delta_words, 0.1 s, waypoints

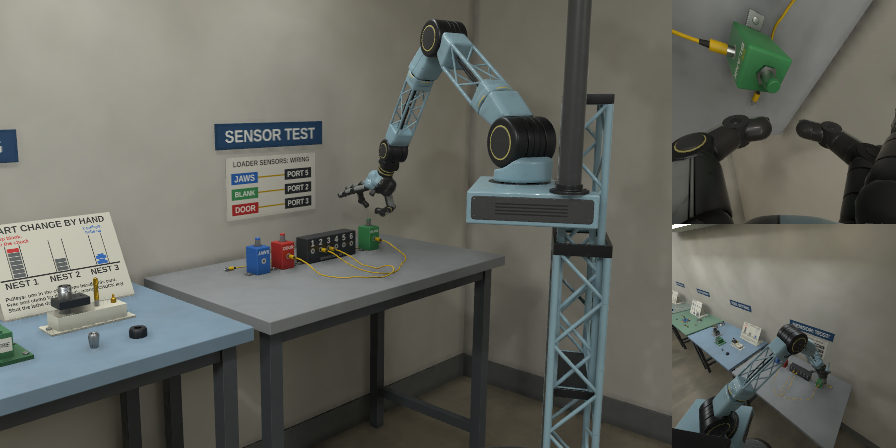R 134 398 2594, -25 83 49, -84 -44 31, 26, tips 0 -26 158, 30 125 157, 0 24 160, -30 123 159. Base. Camera 1397, 0 17 98, 100 0 0

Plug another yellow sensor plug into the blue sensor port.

R right 15 down 23 away 35 tipnear 11 cw 8 open 1t500500500i500499501m500500500r500503498 B500500500
